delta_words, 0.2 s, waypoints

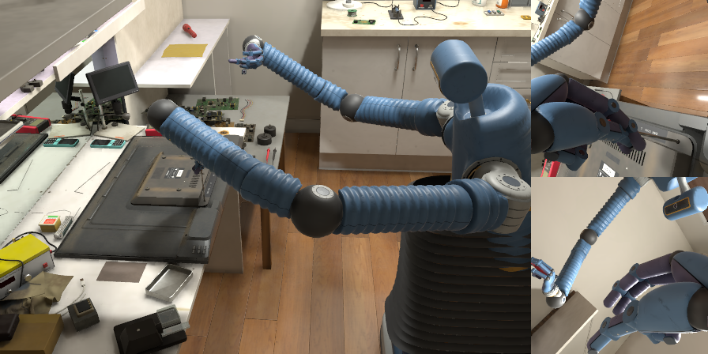R -120 651 1882, -61 -14 -78, 79 0 -61, 34, tips 15 17 144, 24 66 142, 7 66 142, -8 32 70. L -226 782 1343, -13 99 12, -66 1 -75, 0, tips 16 -48 143, 24 -38 141, 6 -46 142, -9 -36 58. Camera 952, -1 52 85, 100 3 0

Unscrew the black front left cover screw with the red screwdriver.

R right 1 up 1t500500500i500500500m500500500r500500500 L right 1 down 5 near 2 ccw 5t502473491i494512493m498520489r500500501
